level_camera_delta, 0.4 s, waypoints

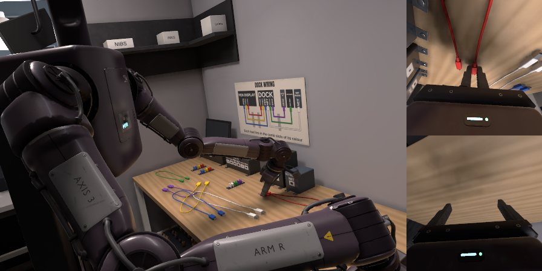R 294 463 422, 42 90 12, -29 1 96, 110. L 179 526 1087, -36 90 26, -58 0 -82, 12. Base. Camera 554, -3 22 98, 99 15 0

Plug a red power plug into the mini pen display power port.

R500500500 L489483520500525500488 B500500500
